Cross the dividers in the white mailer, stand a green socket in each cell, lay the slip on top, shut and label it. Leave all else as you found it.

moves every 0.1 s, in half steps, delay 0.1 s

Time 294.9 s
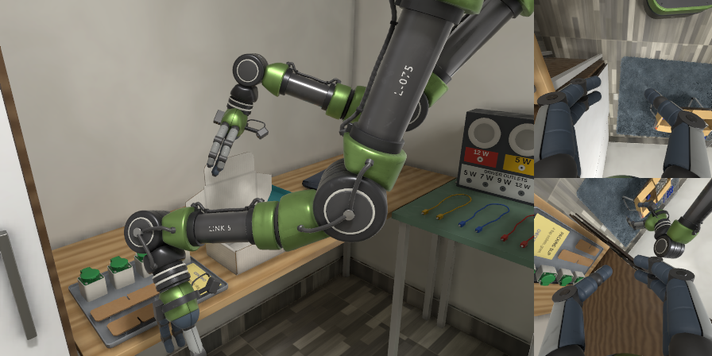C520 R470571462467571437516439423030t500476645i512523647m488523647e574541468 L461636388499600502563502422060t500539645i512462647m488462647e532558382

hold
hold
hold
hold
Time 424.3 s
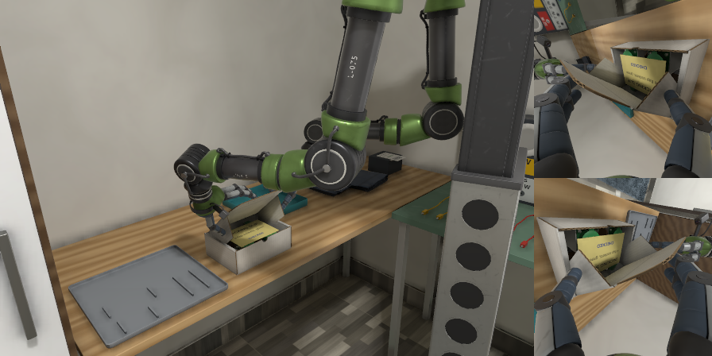C520 R504619527434559453475424441118t500432646i512566647m488567647e618561518 L475619501554560558438576480118t500568646i512433647m488433646e532560435

R503484524502494496500 L502510514469530504500i500501500
R486496539505486485500 L505510514468530509500
R467512553507478475500i500501500 L506506510470528511500
R452524564511470467500 L507504507474526513500
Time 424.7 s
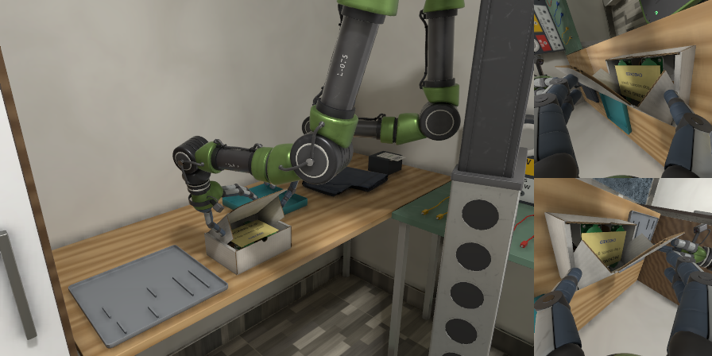C520 R502618532441563450474426438118t500432646i512566646m488567647e611561519 L475621502560570539432570478119t500568646i512432646m488433646e527559440

R448530568512464462500 L505502503477526513500i500503501
R450530561513454478500 L507502502478524514500
R454528551513442497500 L510502502478524514500
R459528541509432516500 L510500502478522514500
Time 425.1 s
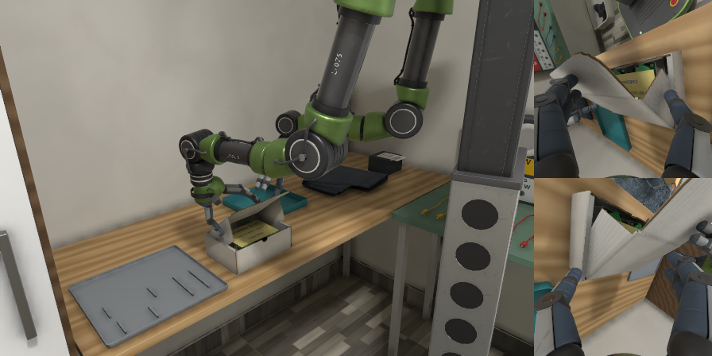C520 R494623542463574443480434428118t500432646i512567647m488567647e591561527 L475622502559578521425563479119t500568646i512432646m488433646e525558443

R464528535508428527500 L508500503478522514500
R467526529507430529500 L508500503479520513500
R466526519507438526500 L508502503481518512500i500502500
R456524496508454509500 L510502502484514512500
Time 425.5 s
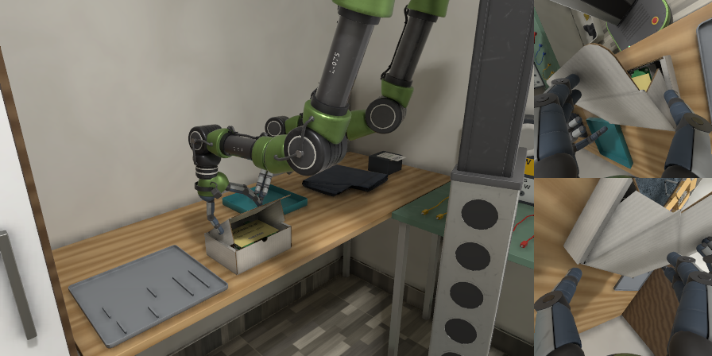C520 R489628547476571434518436425118t500432646i512567647m488567647e581558533 L476622503555583505419555481118t500568646i512434647m488433646e525557446

R448526469510468491500 L508502501485514513500
R438526448513480475500 L508500501486512515500
R437526438514484471500 L507500499486512515500i500500501
R450522443510488475500 L507500499488510513500i500499500
